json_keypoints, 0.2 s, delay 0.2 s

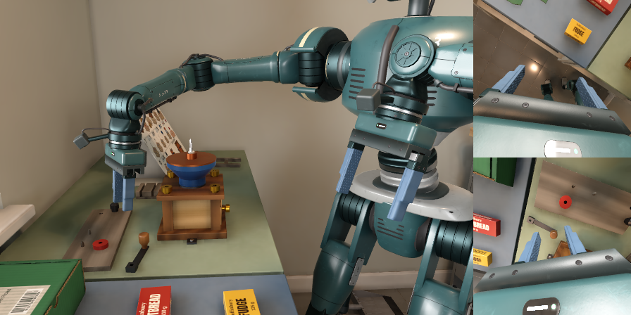R 519 -383 129, 12 -1 -99, -11 -99 -1, 48. L 351 93 232, 30 -11 -95, -34 -94 0, 102. Base. Camera 845 333 444, -66 -70 -28, -73 68 0
{"right": {"points": [504.2, -381.7, 248.4, 522.6, -348.8, 129.5, 515.1, -416.4, 129.1]}, "left": {"points": [315.3, 105.4, 345.8, 330.0, 35.6, 231.8, 371.8, 149.8, 232.1]}, "base": [0.0, 0.0, 0.000]}

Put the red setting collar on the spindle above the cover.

{"right": {"points": [558.0, -430.3, 190.8, 572.0, -399.5, 70.7, 544.6, -461.7, 70.8]}, "left": {"points": [315.3, 105.3, 345.7, 329.9, 35.5, 231.7, 371.7, 149.7, 231.9]}}
